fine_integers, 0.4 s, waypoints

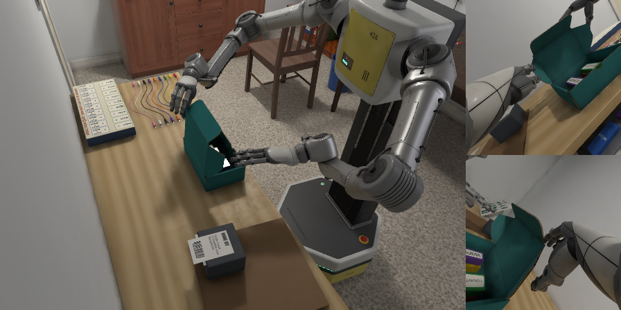R 701 -158 188, 43 56 -71, 31 64 70, 89, tips 10 -2 134, 25 103 135, 7 104 135, -11 105 131. L 521 119 95, 53 -11 -84, -82 20 -54, 40, tips 30 -104 101, 29 -155 105, 5 -166 110, -19 -156 105. Base. Camera 889 808 911, -27 -67 -69, -94 35 3
70142,-15829,18763,6675,25675,10117,8911,1004,-169,13385,2480,10337,13527,652,10386,13506,-1128,10479,13118,52127,11948,9539,-16806,21335,-6119,3957,3038,-10444,10135,2905,-15472,10479,469,-16570,11015,-1878,-15640,10538,0,0,0

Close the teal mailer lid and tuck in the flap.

70040,-15464,18665,6673,25646,10101,8924,1015,-206,13369,2478,10302,13565,655,10337,13506,-1132,10469,13124,52394,11760,9669,-16857,21252,-6048,3900,3036,-10450,10138,2917,-15538,10423,489,-16510,10987,-1880,-15639,10540,9,1,1
